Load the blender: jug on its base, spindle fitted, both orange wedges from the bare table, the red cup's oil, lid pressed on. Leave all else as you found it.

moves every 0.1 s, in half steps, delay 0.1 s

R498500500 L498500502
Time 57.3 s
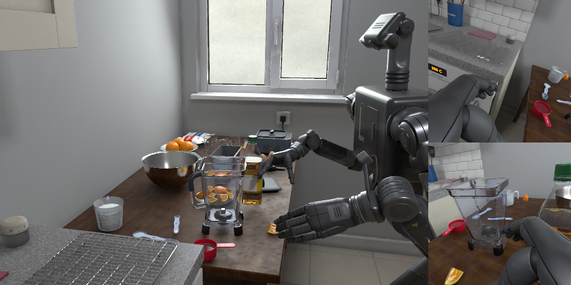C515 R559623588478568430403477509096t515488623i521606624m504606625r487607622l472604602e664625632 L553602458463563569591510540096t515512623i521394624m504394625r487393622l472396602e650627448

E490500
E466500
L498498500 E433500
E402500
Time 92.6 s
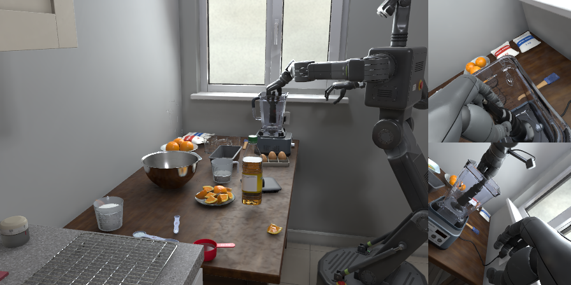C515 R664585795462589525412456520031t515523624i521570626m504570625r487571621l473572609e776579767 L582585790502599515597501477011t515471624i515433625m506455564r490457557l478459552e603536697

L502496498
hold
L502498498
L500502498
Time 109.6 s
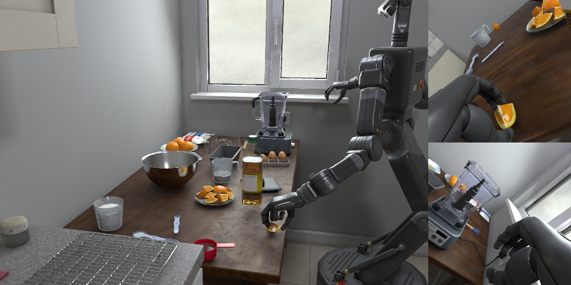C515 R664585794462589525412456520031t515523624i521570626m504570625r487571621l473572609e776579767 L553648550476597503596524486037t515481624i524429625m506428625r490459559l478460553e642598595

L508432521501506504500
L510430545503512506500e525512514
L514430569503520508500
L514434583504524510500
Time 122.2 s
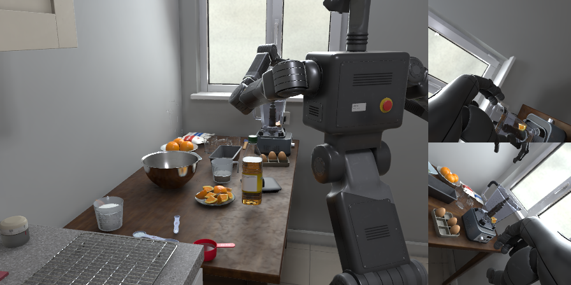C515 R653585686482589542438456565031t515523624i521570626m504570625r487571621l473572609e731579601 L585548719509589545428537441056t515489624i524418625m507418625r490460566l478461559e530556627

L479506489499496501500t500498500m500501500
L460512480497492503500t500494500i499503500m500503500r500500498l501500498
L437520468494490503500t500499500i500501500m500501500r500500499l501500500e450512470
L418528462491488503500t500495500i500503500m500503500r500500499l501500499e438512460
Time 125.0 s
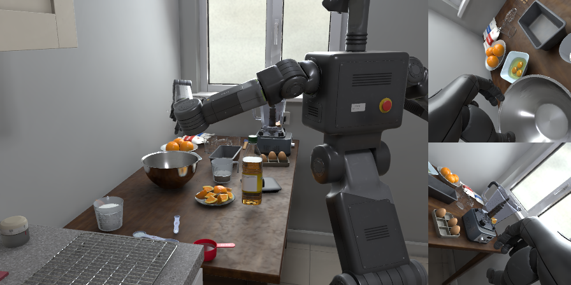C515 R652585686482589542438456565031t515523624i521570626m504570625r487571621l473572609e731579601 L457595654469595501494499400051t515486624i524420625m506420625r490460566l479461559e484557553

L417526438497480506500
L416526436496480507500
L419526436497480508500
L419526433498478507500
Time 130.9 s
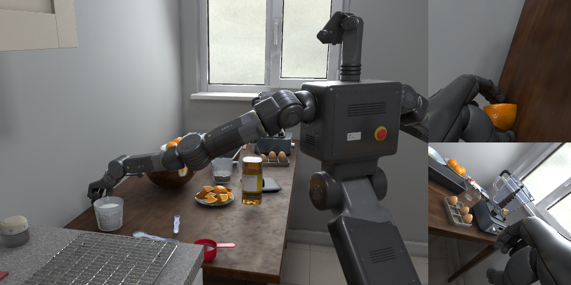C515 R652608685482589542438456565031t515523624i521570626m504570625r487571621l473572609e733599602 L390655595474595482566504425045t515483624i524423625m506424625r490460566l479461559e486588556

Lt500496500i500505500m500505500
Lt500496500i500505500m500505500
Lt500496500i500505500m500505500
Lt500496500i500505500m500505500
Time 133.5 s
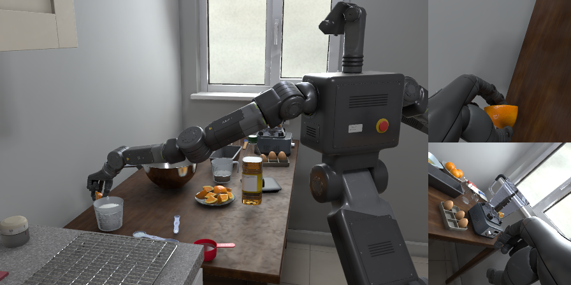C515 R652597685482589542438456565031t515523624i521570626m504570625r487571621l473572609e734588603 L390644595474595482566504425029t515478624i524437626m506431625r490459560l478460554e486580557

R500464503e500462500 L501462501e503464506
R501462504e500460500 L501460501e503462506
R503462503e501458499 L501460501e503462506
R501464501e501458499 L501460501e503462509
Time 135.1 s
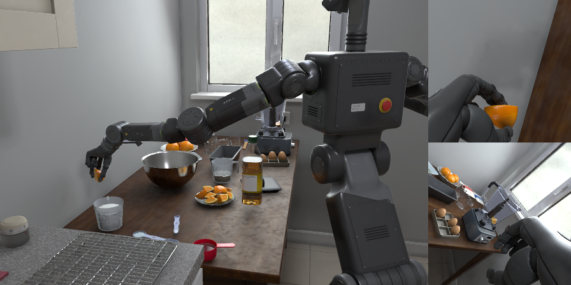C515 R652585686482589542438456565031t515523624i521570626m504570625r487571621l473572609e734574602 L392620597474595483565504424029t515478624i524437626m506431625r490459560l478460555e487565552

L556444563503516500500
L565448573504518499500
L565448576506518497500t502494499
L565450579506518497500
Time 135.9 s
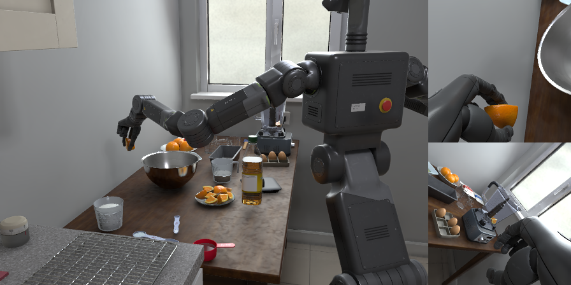C515 R652585686482589542438456565031t515523624i521570626m504570625r487571621l473572609e734574602 L418598628472596496543509410029t515478624i524437626m506431625r490459560l479460554e488566548

L567450577506518497500
L567450577506518500500t501495499r500500501l500500501
L564450577506518500500
L565452576504518499500
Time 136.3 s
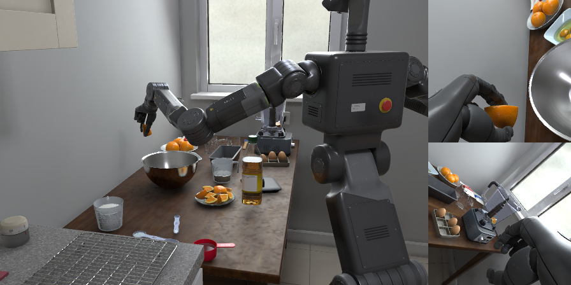C515 R652585686482589542438456565031t515523624i521570626m504570625r487571621l473572609e734574602 L432588645472596503531512406029t515478625i523437626m506431625r490459560l478460555e488566555

L567452575504518499500
L568454576507518499500
L570456575507518499500
L571458573504518499500
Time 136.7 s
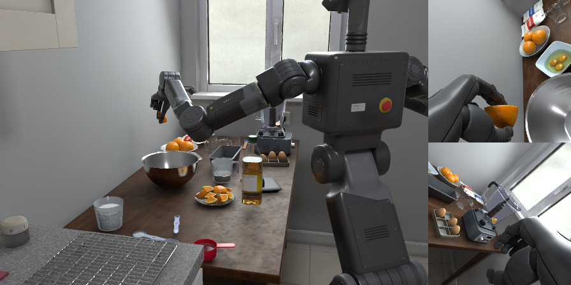C515 R652585686482589542438456565031t515523624i521570626m504570625r487571621l473572609e734574602 L447578662473596511518516403029t515478625i523437626m506431625r490459560l478460555e488566567

L571460573506518500500
L574462573506518500500
L575464572507516499500
L578464572507516499500
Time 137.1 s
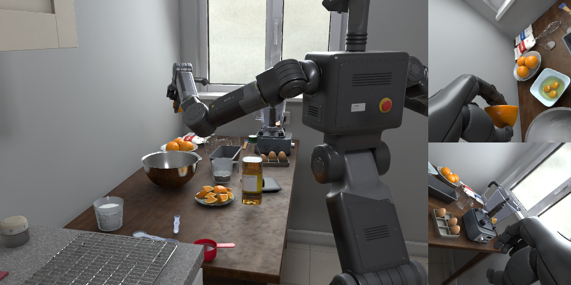C515 R652585686482589542438456565031t515523624i521570626m504570625r487571621l473572609e734574602 L463570678475595518505520402029t515478625i523437626m506431625r490459560l478460555e491565580

L578466569507516499500
L581468569507516499500
L581472567506516500500
L584474567506516500500
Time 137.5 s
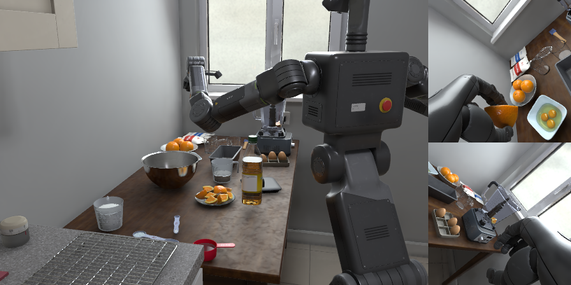C515 R652585686482589542438456565031t515523624i521570626m504570625r487571621l473572609e734574602 L478564691478595524495524403029t515478625i523437626m506431625r490459560l478460555e495565590

L584474567507514499500
L584476564507514499500
L587478564507514499500
L587482561508512500500
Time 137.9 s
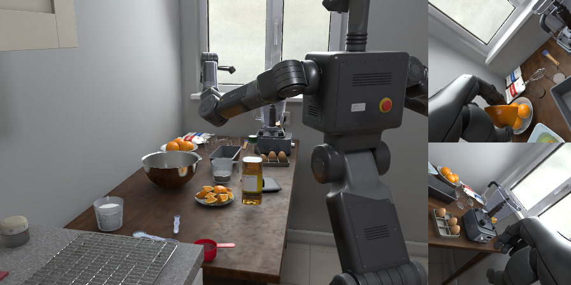C515 R652585686482589542438456565031t515523624i521570626m504570625r487571621l473572609e734574602 L499559708482593531483528406029t515478625i523437626m506431625r490459560l478460555e504562605

L590482561508512500500
L590484558507512499500
L590486558507512499500
L590490558508512500500
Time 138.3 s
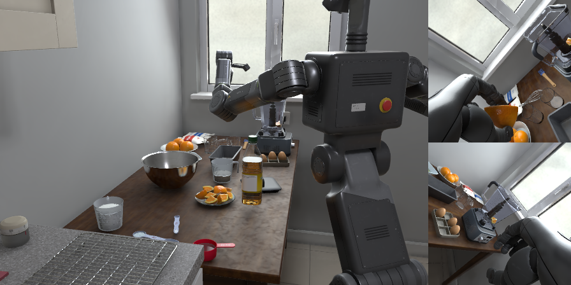C515 R652585686482589542438456565031t515523624i521570626m504570625r487571621l473572609e734574602 L519556722485592537475533409029t515478625i523437626m506431625r490459560l478460555e514560616

L593490556508512500500
L591492554507510499500
L593494553507510499500
L593494550508510500500
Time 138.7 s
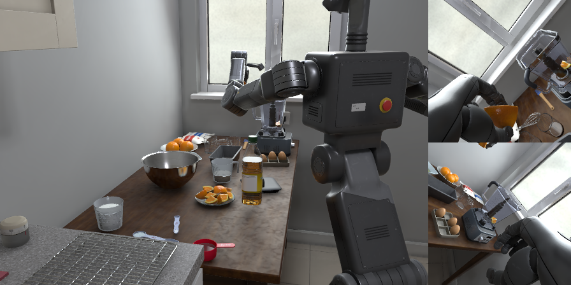C515 R652585686482589542438456565031t515523624i521570626m504570625r487571621l473572609e734574602 L539555735489590543468538413029t515478625i523437626m506431625r490459560l478460555e526556625

L593496550508510500500
L587496547507510499500t501493499i500504499
L581498542507508499500r500499499l500500499
L561498533507506499500e540474520
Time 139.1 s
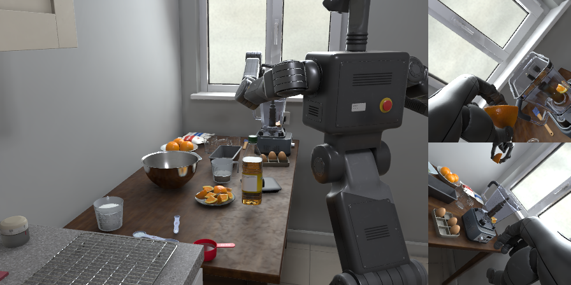C515 R652585686482589542438456565031t515523624i521570626m504570625r487571621l473572609e734574602 L559555746492587548462542418029t515478625i524437626m506431625r490459560l478460555e539551632

L542498521504504499500e522474512
L518496508r500500499e508482506
L503496500503502500500t501495499
L497498497r500500501
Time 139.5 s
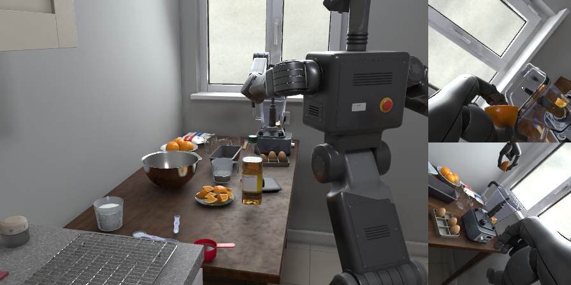C515 R652585686482589542438456565031t515523624i521570626m504570625r487571621l473572609e734574602 L565554749493586550461543419029t515478625i524437626m506431625r490458559l478460554e542547634

Ll501500501
hold
hold
L497498494
L496498493
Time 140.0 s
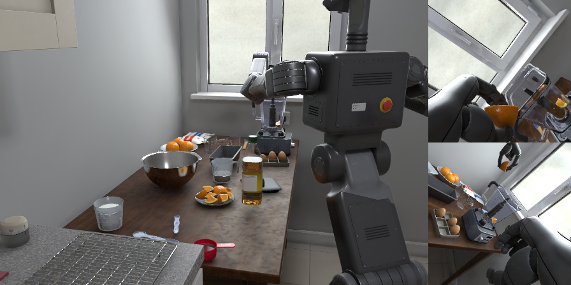C515 R652585686482589542438456565031t515523624i521570626m504570625r487571621l473572609e734574602 L565554749493586550460544420029t515478624i524437626m506431625r490458560l479460555e542547634

L495498494
hold
L499496496
hold
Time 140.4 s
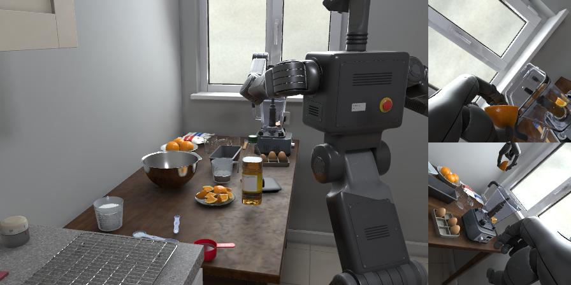C515 R652585686482589542438456565031t515523624i521570626m504570625r487571621l473572609e734574602 L565554749494586550460544420029t515478624i524437626m506431625r490458560l479460555e541548634

B500499501
B502494503
B505487506
B508479511
B511471515
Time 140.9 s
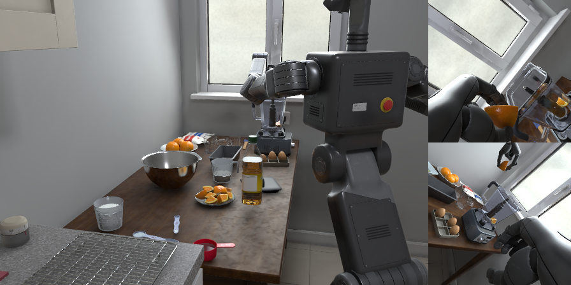C515 R653585688481589542437456564031t515523624i521570626m504570625r487571621l473572609e738574608 L565554750493586551461544419029t515478624i524437626m506431625r490458560l479460555e544548636

B514464518
B517458521
B519452525
B520448527
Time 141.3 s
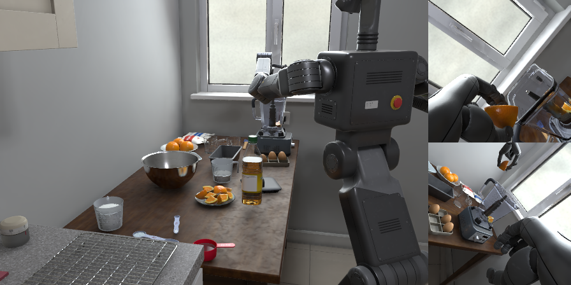C515 R660585703479589541433456560031t515523624i521570626m504570625r487571621l473572609e750574628 L568554759490586550466544417029t515478624i524437626m506431625r490458560l479460555e555548644

B521446528
B522445529
B523443530
B523443529
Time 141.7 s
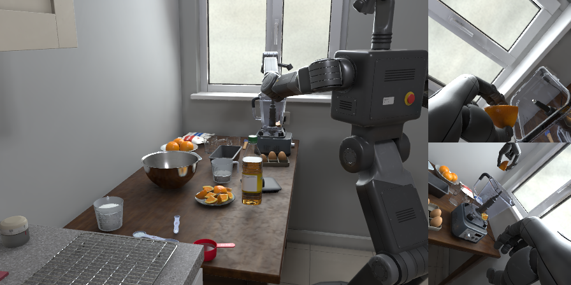C515 R669585724475589539428456554031t515523624i521570626m504570625r487571621l473572609e764574658 L572554771485586549473544414029t515478624i524437626m506431625r490458560l479460555e569548655

B522445529
B521448527
B519451525
B518455523
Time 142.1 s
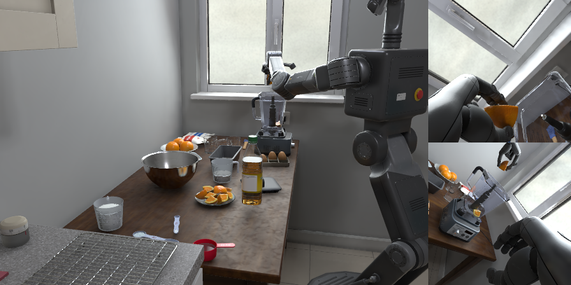C515 R675585745472589536424456548031t515523624i521570626m504570625r487571621l473572609e775574687 L574555784481586547481544412029t515478624i524437626m506431625r490458560l479460555e581548668

B515462520
B512468517
B509475513
B507483509
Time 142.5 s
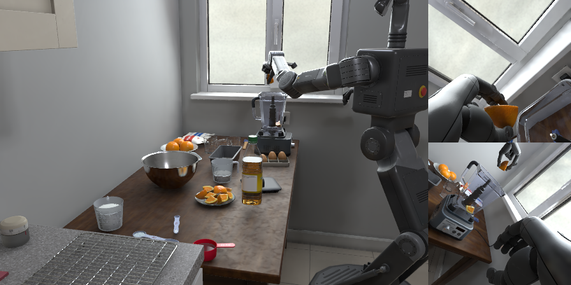C515 R678585760470589534421456543031t515523624i521570626m504570625r487571621l473572609e781574705 L575555793479586546486544411029t515478624i524437626m506431625r490458560l479460555e587548676

B503491504
hold
hold
hold
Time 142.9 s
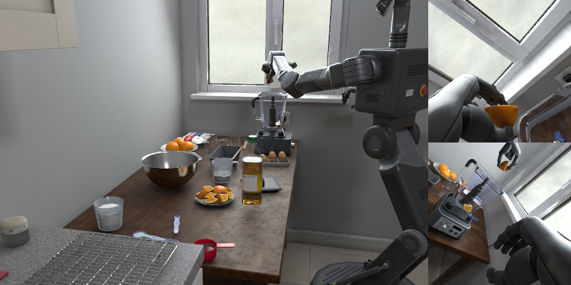C515 R678585762469589534421456542031t515523624i521570626m504570625r487571621l473572609e782574708 L575554794478586546487544411029t515478624i524437626m506431625r490458560l479460555e588548677

hold
hold
hold
hold
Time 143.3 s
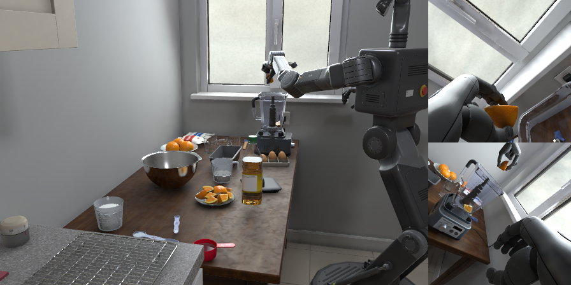C515 R678585762469589534421456542031t515523624i521570626m504570625r487571621l473572609e782574708 L575555794478586546487544411029t515478624i524437626m506431625r490458560l479460555e589548677

hold
hold
hold
L495518498e496500500
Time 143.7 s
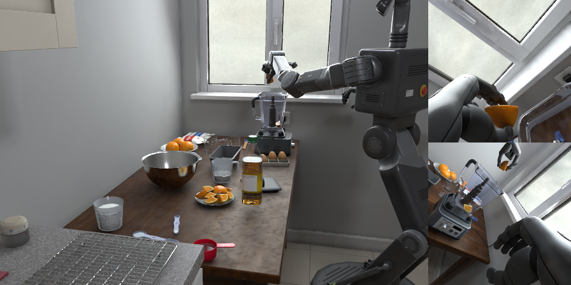C515 R678585762469589534421456542031t515523624i521570626m504570625r487571621l473572609e782574708 L575554794478586546487544411029t515478624i524437626m506431625r490458560l479460555e589548677

L490540502e494504496
L487556501497500499500
L493564499
L500566496t502495499
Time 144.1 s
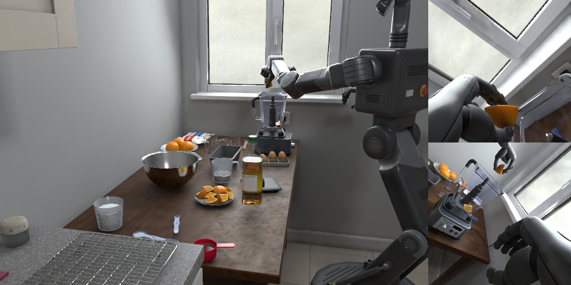C515 R678585762469589534421456542031t515523624i521570626m504570625r487571621l473572609e782574708 L573564795478587545487543411029t515478624i524437626m506431625r490458560l479460555e589550676

L504570494
L505570496
L505568496e506524493
L503560497e499512494
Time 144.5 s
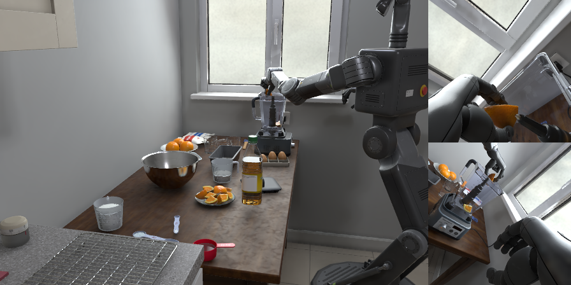C515 R678585762469589534421456542031t515523624i521570626m504570625r487571621l473572609e782574708 L574580795478587545487543411029t516478624i524437626m506431625r490458560l479460555e590557675

L500544496
L500522496
hold
L501496497
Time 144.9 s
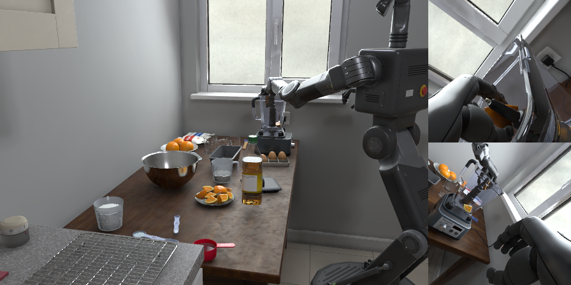C515 R678585762469589534421456542031t515523624i521570626m504570625r487571621l473572609e782574708 L574588794478587545487543411029t516478624i524437626m506431625r490458560l479460555e590559674

hold
Lt500496499i499503499m500501500
Lt500499500i500501500m500501500
Lt500501500i500499500m500499500
Lt500501500i500499500m500498500
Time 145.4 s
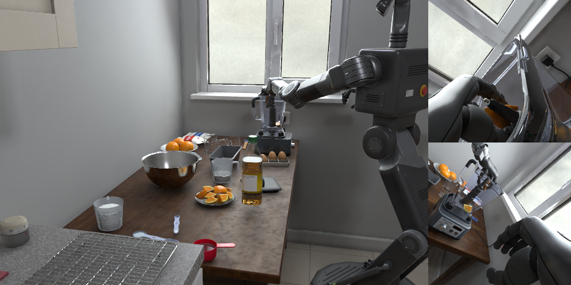C515 R678585762469589534421456542031t515523624i521570626m504570625r487571621l473572609e782574708 L575588794478587545487543411030t516479624i524437626m506431625r490458560l479460555e590559674

Lt500502500i500498500m500497500
Lt500502500i500497500m500497500
Lt500506500i500489500m500493500r500500502l500500502
Lt500504500i500488499m500495500l500501503
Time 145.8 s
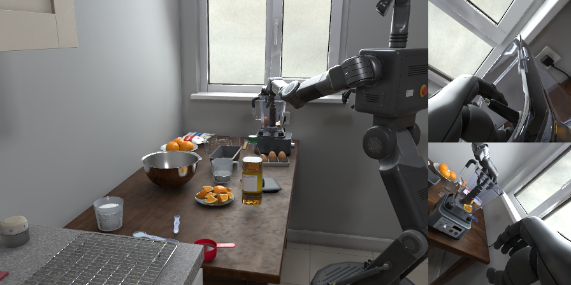C515 R678585762469589534421456542031t515523624i521570626m504570625r487571621l473572609e782574708 L575588794478587545487543411038t516482624i524432626m506427625r490458561l479460555e590559674

Lt499501500l500502503
Li500497500r500500502l500501503
hold
L499496498r500500502
Lr500501501
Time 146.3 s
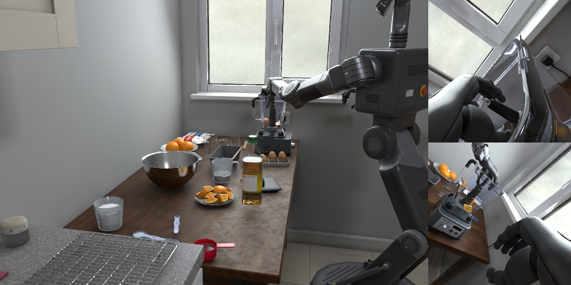C515 R678585762469589534421456542031t515523624i521570626m504570625r487571621l473572609e782574708 L575588795478587545487543411045t515483624i524424626m506424625r490458564l478461559e590559674

Lr500501501
L500494496r500501501
L498478496
L497458497
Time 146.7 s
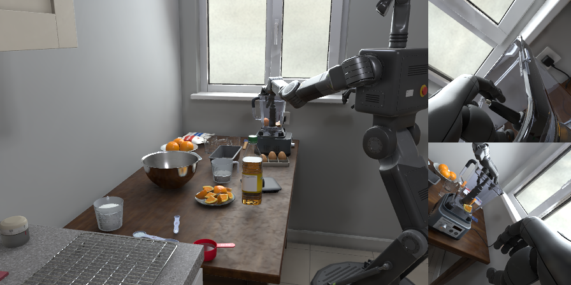C515 R678585762469589534421456542031t515523624i521570626m504570625r487571621l473572609e782574708 L575586795478587545487543411045t515483624i524424626m506424625r490459565l478461559e590558674

L495436498
L495424498
L495418498
L495422498500502500500
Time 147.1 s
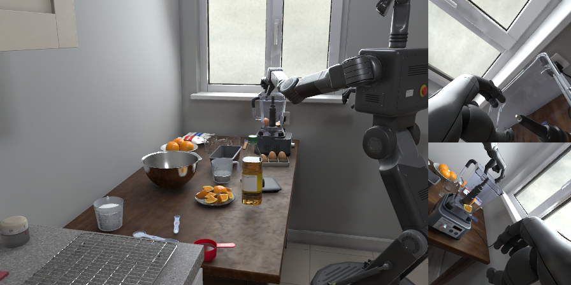C515 R678585762469589534421456542031t515523624i521570626m504570625r487571621l473572609e782574708 L573571795478587545487543411045t515483624i524424626m506424625r490459565l478461559e588552675

L496436500
L497456499
L498476496
hold
